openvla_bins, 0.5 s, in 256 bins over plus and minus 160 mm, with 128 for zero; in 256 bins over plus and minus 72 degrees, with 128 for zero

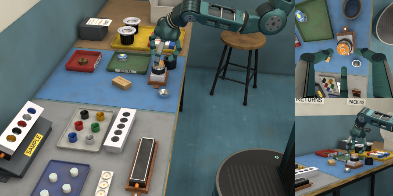R 49 -156 1280, -21 76 62, 65 58 -50, 63, tips 0 -40 152, 34 20 152, -35 20 152. Base. Camera 736, 0 -81 -59

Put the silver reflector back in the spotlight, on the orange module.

135 140 115 134 94 123 109 128 128 128 128 128 128 128 128 128 128 128 128
